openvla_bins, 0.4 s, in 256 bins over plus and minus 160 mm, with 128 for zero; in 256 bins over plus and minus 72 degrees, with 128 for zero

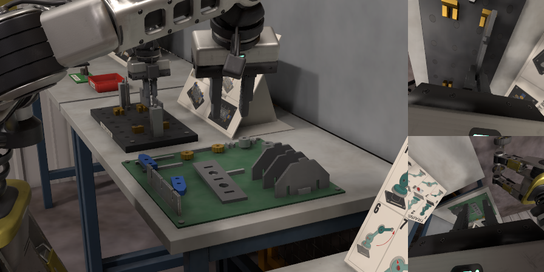R 37 -41 962, -4 75 67, -99 8 -14, 30. L -151 -98 1902, 4 95 31, 92 -15 35, 6. Base. Camera 1395, -4 -95 -32

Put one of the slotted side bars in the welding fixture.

128 128 128 128 128 128 69 128 131 131 128 128 128 0 128 128 128
